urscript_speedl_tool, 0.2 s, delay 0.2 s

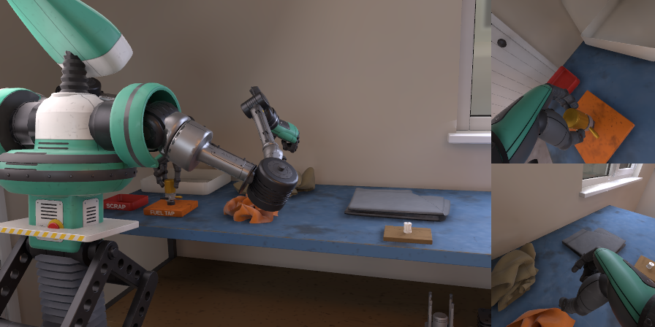R 108 219 1440, -9 82 57, 99 0 16, 35, tips 15 12 125, 15 79 126, 6 44 75, -10 40 66, -21 39 60. L -265 332 1523, 2 100 -2, 79 -3 -61, 40, tips 15 -20 125, 24 -75 126, 6 -76 125, -10 -43 57, -22 -41 51. Base. Camera 429, -1 18 98, 100 4 0

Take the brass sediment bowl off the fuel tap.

speedl(in_tool([0.000, 0.000, 0.000, 0.00, 0.00, 0.00]), a=5) # right
rq_move(176) # right
set_thumb([0.000, 0.014, 0.000]) # right
set_index([-0.003, 0.017, 0.002]) # right
set_middle([0.000, 0.000, 0.000]) # right
set_ring([0.000, 0.000, 0.000]) # right
set_little([0.000, 0.000, 0.000]) # right
speedl(in_tool([0.000, 0.001, -0.004, 0.01, 0.00, 2.01]), a=5) # left
rq_move(140) # left
set_thumb([0.000, -0.005, 0.000]) # left
set_index([0.000, 0.000, 0.000]) # left
set_middle([0.000, 0.000, 0.000]) # left
set_ring([0.000, 0.005, 0.016]) # left
set_little([0.003, 0.011, 0.012]) # left
set_base([0.000, 0.000, 0.00])
